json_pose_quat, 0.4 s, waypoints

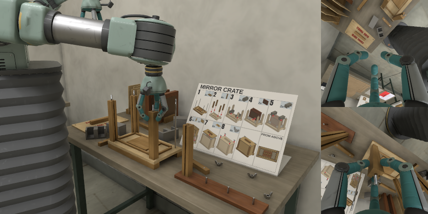R 480 -134 998, 0 4 -100, -36 93 4, 31, tips 0 -21 144, 21 12 145, -22 12 146. L 378 306 1301, 0 0 -100, 0 -100 0, 34, tips 0 25 147, 22 -13 147, -22 -12 147. Base. Camera 132 -901 1261, 42 87 -26, 90 -44 -1
{"right": {"position": [0.480, -0.134, 0.998], "rotation": [0.005, -0.184, 0.983, 0.020], "gripper": 0.031, "thumb": [0.000, -0.021, 0.144], "index": [0.021, 0.012, 0.145], "middle": [-0.022, 0.012, 0.146]}, "left": {"position": [0.378, 0.306, 1.301], "rotation": [0.001, 1.000, 0.000, 0.000], "gripper": 0.034, "thumb": [0.000, 0.025, 0.147], "index": [0.022, -0.013, 0.147], "middle": [-0.022, -0.012, 0.147]}, "base": [0.000, 0.000, 0.000]}

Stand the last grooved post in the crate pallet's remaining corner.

{"right": {"position": [0.502, -0.175, 1.061], "rotation": [0.004, -0.180, 0.983, 0.013], "gripper": 0.038, "thumb": [0.000, -0.026, 0.146], "index": [0.024, 0.014, 0.146], "middle": [-0.024, 0.014, 0.147]}, "left": {"position": [0.378, 0.307, 1.301], "index": [0.021, -0.012, 0.146], "middle": [-0.021, -0.013, 0.146]}, "base": [0.000, 0.000, -0.001]}
